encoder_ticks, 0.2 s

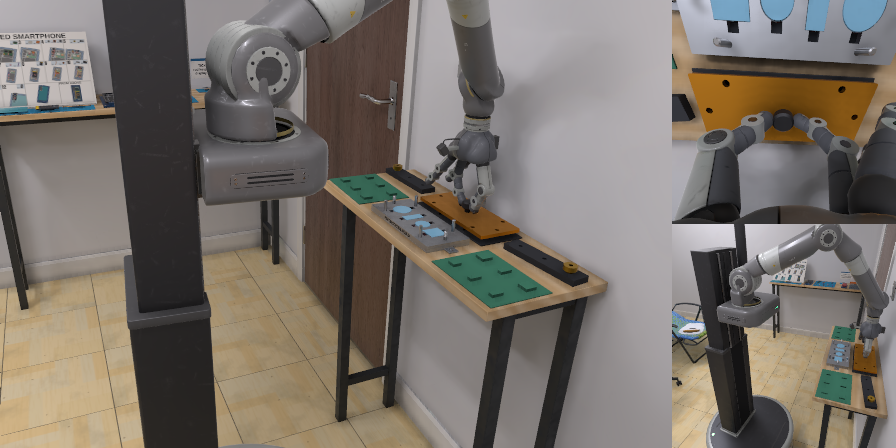R joints -10 55 18 89 -36 45 -67, 621 236 903, 2 0 -100, -10 100 0, 25, tips 0 -26 176, 30 124 158, 0 22 178, -30 124 158. Torso joints 885. Base. Camera -132 -935 1427, 31 86 -40, 95 -32 3
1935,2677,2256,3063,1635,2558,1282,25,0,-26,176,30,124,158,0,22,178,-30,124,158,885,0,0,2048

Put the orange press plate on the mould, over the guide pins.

1936,2677,2256,3063,1635,2558,1282,9,0,-1,165,30,116,165,0,-12,161,-30,118,163,885,0,0,2048
